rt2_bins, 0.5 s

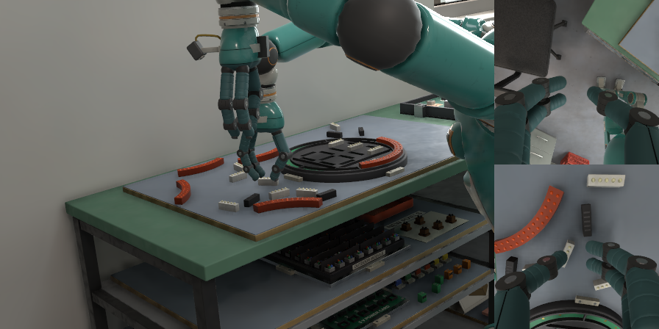R 532 52 72, 3 0 -100, 97 -24 3, 21, tips 0 -20 145, 12 18 147, -12 19 147. L 450 345 239, 1 5 -100, 0 -100 -5, 24, tips 0 21 145, 12 -20 146, -12 -20 146. Base. Camera 85 1278 463, 35 -89 -27, -94 -34 -9

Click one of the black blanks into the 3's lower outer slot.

0 136 149 120 128 126 133 212 128 128 128 128 128 128 128 128 128 128 128 128 128 128 128 208 128 128 128 128 128 128 128 128 128 128 128 128
